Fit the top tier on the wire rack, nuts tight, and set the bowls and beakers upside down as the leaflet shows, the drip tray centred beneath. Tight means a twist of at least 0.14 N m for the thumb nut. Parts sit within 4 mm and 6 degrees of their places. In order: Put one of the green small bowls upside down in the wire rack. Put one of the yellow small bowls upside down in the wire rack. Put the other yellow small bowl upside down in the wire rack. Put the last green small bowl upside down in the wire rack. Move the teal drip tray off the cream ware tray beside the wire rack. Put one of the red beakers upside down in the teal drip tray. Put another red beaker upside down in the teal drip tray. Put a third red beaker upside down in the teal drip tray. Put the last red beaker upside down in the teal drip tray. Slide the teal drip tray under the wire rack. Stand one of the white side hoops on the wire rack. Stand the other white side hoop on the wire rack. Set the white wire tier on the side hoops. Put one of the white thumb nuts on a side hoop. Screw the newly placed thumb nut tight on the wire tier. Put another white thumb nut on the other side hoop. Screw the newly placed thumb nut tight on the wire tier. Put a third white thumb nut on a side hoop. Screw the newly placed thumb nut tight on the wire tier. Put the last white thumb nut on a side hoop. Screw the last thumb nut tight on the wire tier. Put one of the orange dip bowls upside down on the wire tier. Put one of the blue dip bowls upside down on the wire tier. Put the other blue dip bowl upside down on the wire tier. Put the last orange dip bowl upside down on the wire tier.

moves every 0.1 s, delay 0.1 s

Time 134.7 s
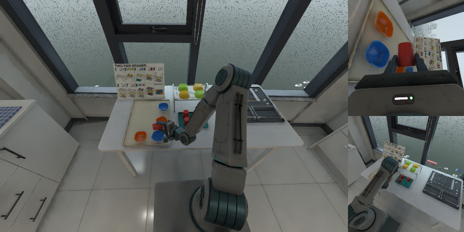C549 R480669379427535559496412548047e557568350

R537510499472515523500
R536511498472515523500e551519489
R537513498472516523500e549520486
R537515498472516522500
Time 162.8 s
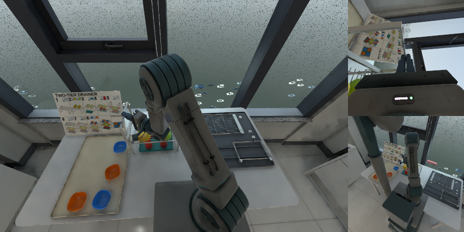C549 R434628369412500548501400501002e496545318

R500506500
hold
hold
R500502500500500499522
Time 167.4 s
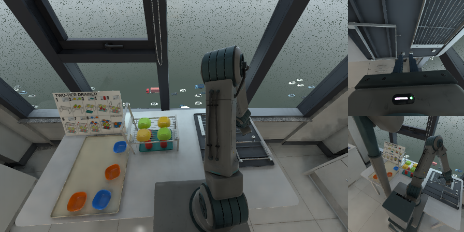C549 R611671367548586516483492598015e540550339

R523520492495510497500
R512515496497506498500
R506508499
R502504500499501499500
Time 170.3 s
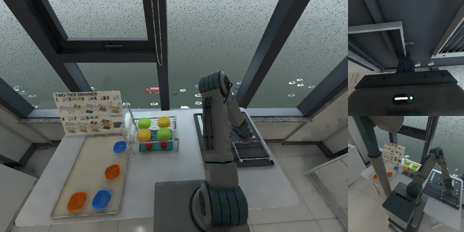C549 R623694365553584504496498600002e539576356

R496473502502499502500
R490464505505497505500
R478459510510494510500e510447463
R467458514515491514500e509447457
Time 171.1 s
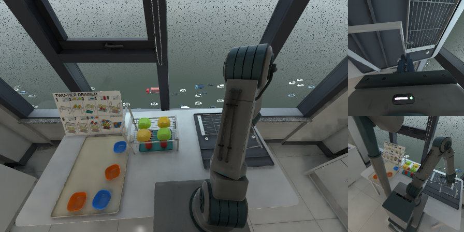C549 R597664375514588545479459589002e548540326

R450469510514483518500
R447470509513481518500
R445469507512480518500
R443469505512479518500
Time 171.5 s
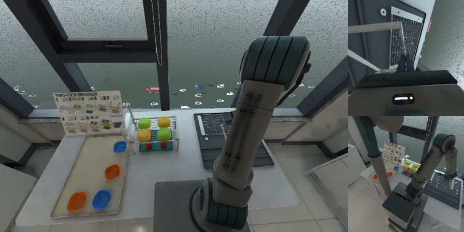C549 R577652378483579559472439574002e550533314

R440470503512478518500
R439470502512478517500
R438471500513479517500
R436471498514480518500
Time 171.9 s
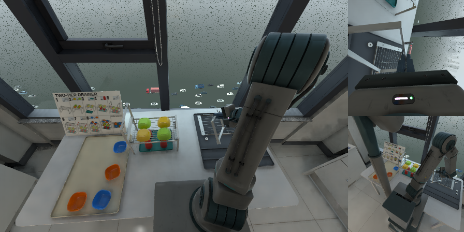C549 R549638378443556560471418549002e550531310

R436472497515481518500
R435472496517483518500
R434474495518485518500
R436477494518487518500
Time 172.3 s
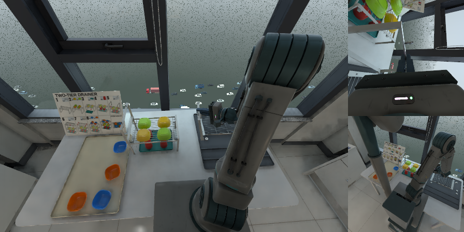C549 R522627376419524553485403521002e550533314

R444483494516491515500
R454489495513494512500e491512521
R467495496509496509500e492511519
R480500498505498505500e496509515
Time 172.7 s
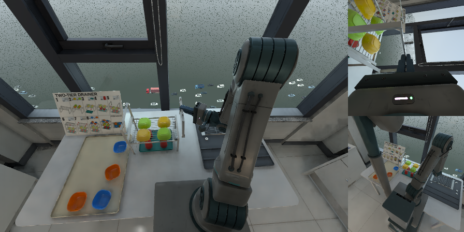C549 R505622374413503549499400504002e547537322

R491501499502499503500e499505509
R496501499
hold
R500500500501500500500
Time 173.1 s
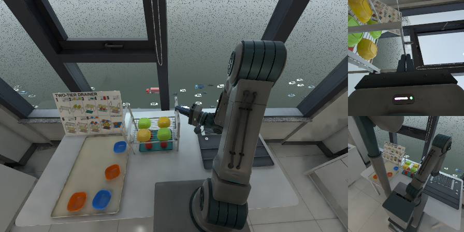C549 R503623374412500548501400502002e546539325

hold
hold
hold
R501503498
R501506497
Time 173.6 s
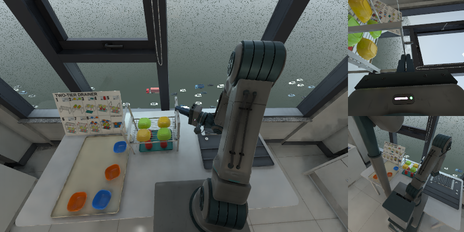C549 R503624374412500548501400501002e547539325

R501507498500499501500
R501506499
R500506500500500500500
R500506500
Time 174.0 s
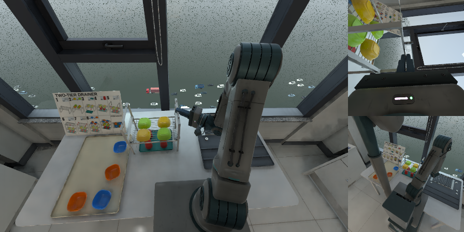C549 R503626373412499548502400501002e548542328

hold
hold
hold
R500504500
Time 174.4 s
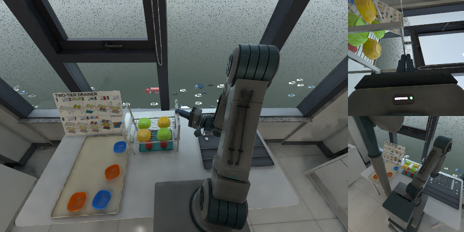C549 R503627373412499548501400501002e548542329

R500508500
hold
hold
R500502500
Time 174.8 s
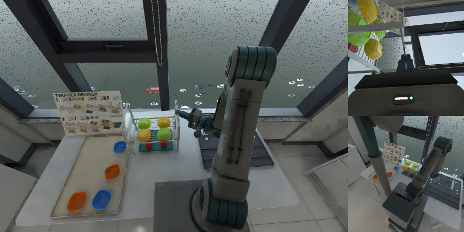C549 R503629374412499548502400501002e548544331

hold
R500502500500500499522
hold
R500501500500500500500
hold
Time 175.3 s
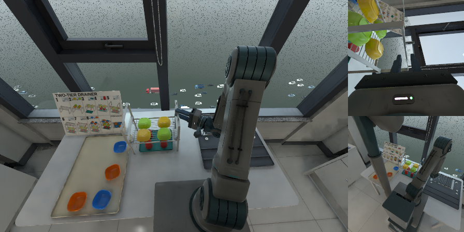C549 R503630374412500548501400501024e548544331

hold
hold
R508499496
R515498492
R519498490
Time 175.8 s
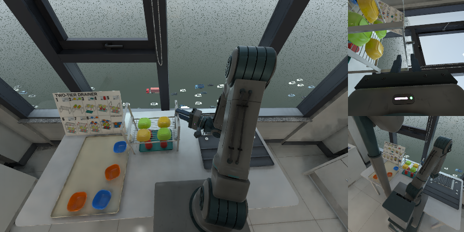C549 R506629372412499548501400501024e550544331

R516498490
R510499494
hold
hold
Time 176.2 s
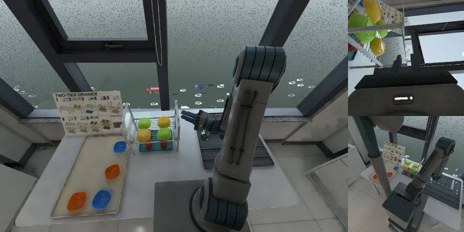C549 R511629369412499548501400501024e552543329

hold
R505504503502499497540
R512509506504497492540
R520517511507495486533
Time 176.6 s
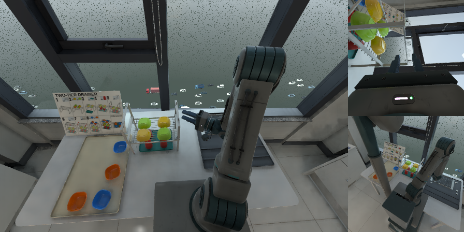C549 R514631371411504545494400497066e553544330

R526524514510493481500
R531530516514491475500
R535533517517488471500
R536533517519486469500
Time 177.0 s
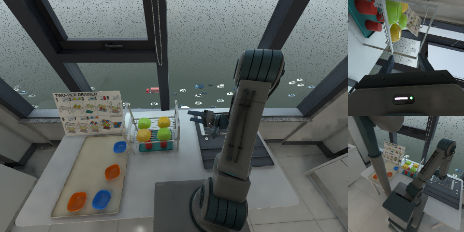C549 R528644378411529535460412472066e555547333

R535531517519485469500e494506508
R534530516518484469500
R534529516517483468500
R536528516516482468500
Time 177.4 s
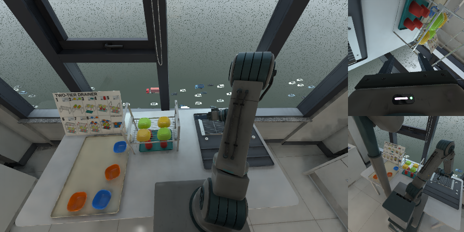C549 R542657385424559527439449440066e553549336

R536528516515480469500
R536528516513479469500
R537528517511478469500
R539527517508477469500
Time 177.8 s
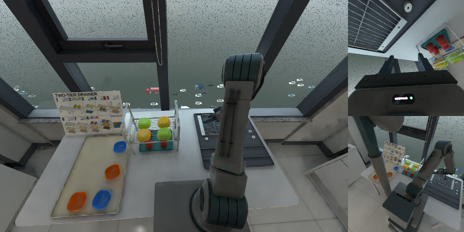C549 R556668391445581520446484417066e549553340

R540527517505475470500
R541526518502474471500
R541526518499474473500
R538524516496477476500
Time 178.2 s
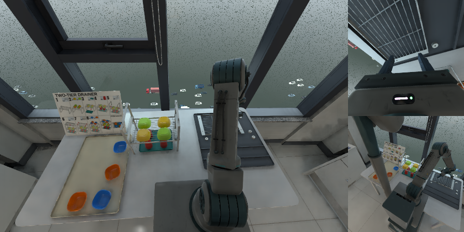C549 R576680399482598507484504401066e543562348

R533521514495481481500
R524515510496486487500
R515511506497491492500
R507506503498496495500
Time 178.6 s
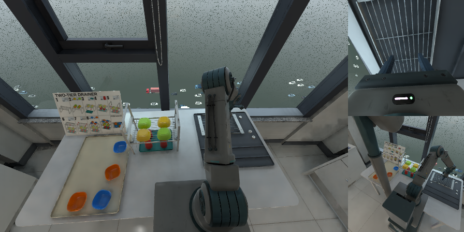C549 R585686403497600500502500400066e540572355

R503503501
hold
R501501500500500500500
R500500500
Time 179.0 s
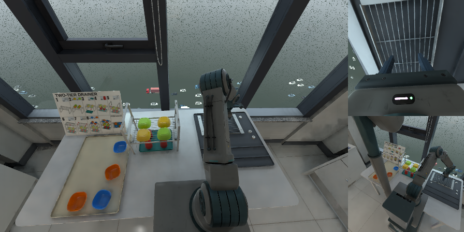C549 R586686403499600499503499400066e539574356

hold
hold
hold
R500508500
R499516499
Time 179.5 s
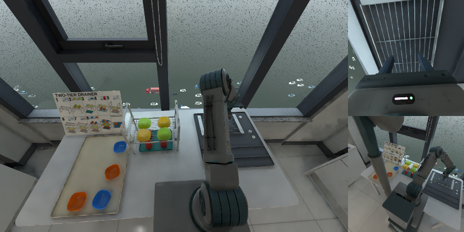C549 R586688403499600499503499400066e539574356

R499518499
R500515500
R500514500
R499512500
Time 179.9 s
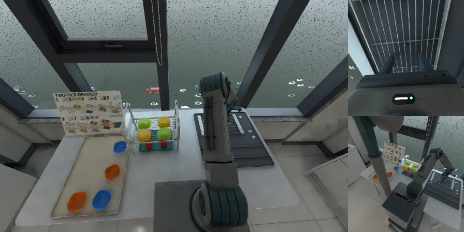C549 R586695403499600499503499400066e540579358

R499507500
R500503500
hold
hold
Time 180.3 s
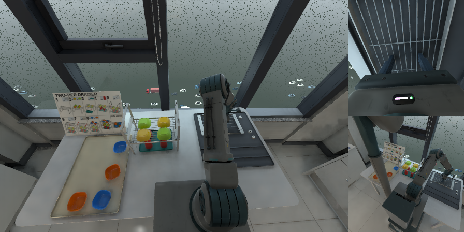C549 R586696403499600499503499400066e540580358

R500500500500500500460
R500500500500500500460
R500500500500500500490
R500500500500500500490
R500500500500500500490
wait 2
R500493500
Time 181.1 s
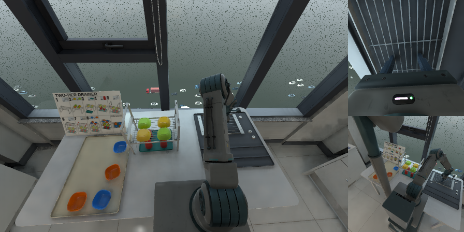C549 R586696403499600499503499400062e540580358

R500484500500501500500
R500471500501504499500
R498459499501508499500e489474488
R495448498502516498500e482468483
